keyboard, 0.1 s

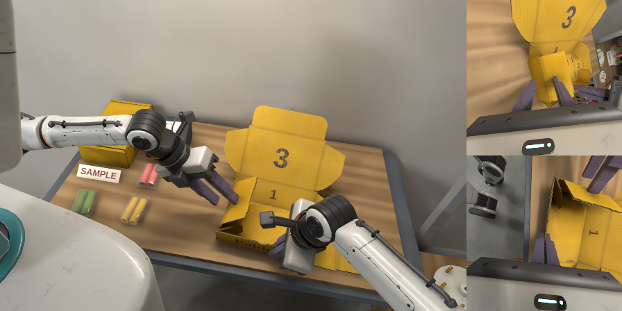R 121 672 374, -19 94 30, 25 -24 94, 3. L 1 623 479, 57 82 3, 78 -53 -32, 46. Base. Camera 1517, 3 71 71, 100 -4 0

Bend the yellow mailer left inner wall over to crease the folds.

R> x3 L> a18 w5 l2 z4
